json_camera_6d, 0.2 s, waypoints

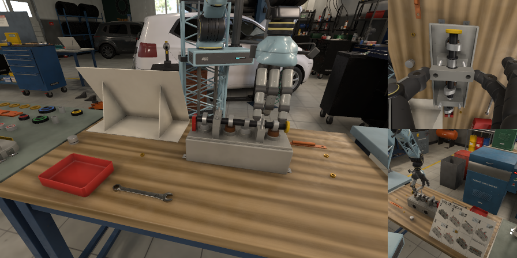R 212 -81 554, -1 88 47, -22 46 -86, 75, tips 0 -51 176, 30 98 175, 0 47 178, -30 96 176. Base. Camera 394, 0 -88 -47
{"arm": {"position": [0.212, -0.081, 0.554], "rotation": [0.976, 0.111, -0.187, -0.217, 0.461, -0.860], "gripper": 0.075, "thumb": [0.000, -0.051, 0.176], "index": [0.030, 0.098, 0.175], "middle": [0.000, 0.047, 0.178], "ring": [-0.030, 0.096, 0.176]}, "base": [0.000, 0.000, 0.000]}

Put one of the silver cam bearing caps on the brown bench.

{"arm": {"position": [0.227, -0.082, 0.545], "rotation": [0.976, 0.111, -0.187, -0.217, 0.461, -0.860], "gripper": 0.061, "thumb": [0.000, -0.030, 0.173], "index": [0.030, 0.095, 0.176], "middle": [0.000, 0.014, 0.170], "ring": [-0.030, 0.095, 0.176]}, "base": [0.000, 0.000, 0.000]}
